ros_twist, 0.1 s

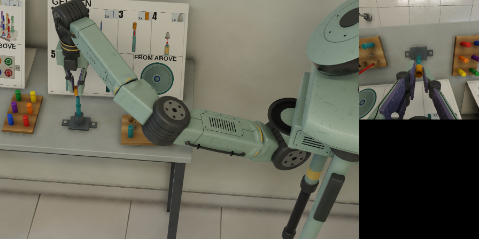R 822 -11 160, 0 0 -100, 99 16 0, 13. Camera 313 1101 1341, 12 -67 -73, -96 -26 7

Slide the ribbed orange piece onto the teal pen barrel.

twist: {linear: {x: -0.001, y: -0.007, z: -0.008}, angular: {x: 0.00, y: 0.00, z: 0.00}}
gripper: {position: 0.000}
